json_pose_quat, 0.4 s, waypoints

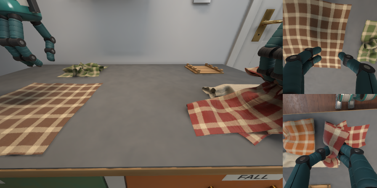R 355 -249 276, 1 -1 -100, -1 100 -1, 0, tips 0 -6 142, 12 8 145, -12 8 145. L 485 279 283, 0 1 -100, 100 1 0, 40, tips 0 29 145, 12 -28 147, -12 -28 147. Base. Head 0 30. Camera 189 0 337, 87 0 -50, 0 -100 0
{"right": {"position": [0.355, -0.249, 0.276], "rotation": [0.003, -0.005, 1.000, -0.003], "gripper": 0.000, "thumb": [0.000, -0.006, 0.142], "index": [0.012, 0.008, 0.145], "middle": [-0.012, 0.008, 0.145]}, "left": {"position": [0.485, 0.279, 0.283], "rotation": [0.001, -0.705, -0.709, -0.005], "gripper": 0.040, "thumb": [0.000, 0.029, 0.145], "index": [0.012, -0.028, 0.147], "middle": [-0.012, -0.028, 0.147]}, "base": [0.000, 0.000, 0.000], "head": [0.000, 0.524]}

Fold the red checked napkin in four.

{"right": {"position": [0.355, -0.211, 0.318], "rotation": [0.004, -0.006, 1.000, -0.003], "thumb": [0.000, 0.011, 0.133], "index": [0.012, -0.007, 0.138], "middle": [-0.012, -0.008, 0.137]}, "left": {"position": [0.485, 0.280, 0.283], "index": [0.012, -0.028, 0.146], "middle": [-0.012, -0.028, 0.146]}}
